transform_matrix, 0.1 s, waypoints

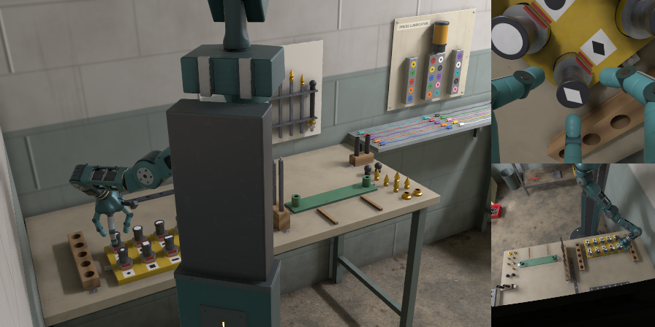R 199 498 80, -1 -1 -100, -84 54 1, 62, tips 0 -41 153, 34 19 153, -33 19 152. Base. Camera -1087 -334 990, 87 25 -42, 26 -96 -3
matrix: -0.535 -0.845 -0.014 0.199 -0.845 0.535 -0.011 0.498 0.017 0.006 -1.000 0.080; gripper: 0.062; thumb: 0.000 -0.041 0.153; index: 0.034 0.019 0.153; middle: -0.033 0.019 0.152
base: 0.000 0.000 0.000

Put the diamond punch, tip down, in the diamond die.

matrix: -0.535 -0.845 -0.015 0.199 -0.845 0.535 -0.012 0.497 0.018 0.006 -1.000 0.099; gripper: 0.090; thumb: 0.000 -0.054 0.153; index: 0.046 0.027 0.153; middle: -0.046 0.027 0.152
